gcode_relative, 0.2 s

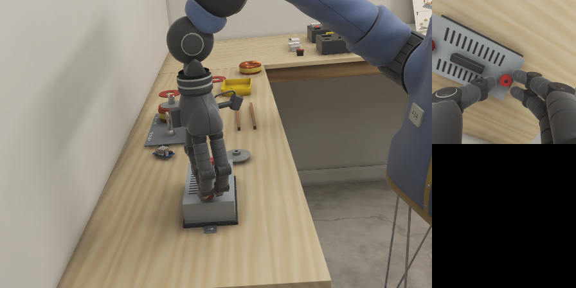R 685 139 82, 0 0 -100, -21 98 0, 24, tips 0 -24 176, 15 23 178, -15 22 178. Camera 756 906 494, -11 -91 -40, -98 16 -9

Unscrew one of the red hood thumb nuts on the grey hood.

G91 G1 X-1.5 Y0.3 Z-0.7 A0.2 B0.2 C-20.7 S23.8
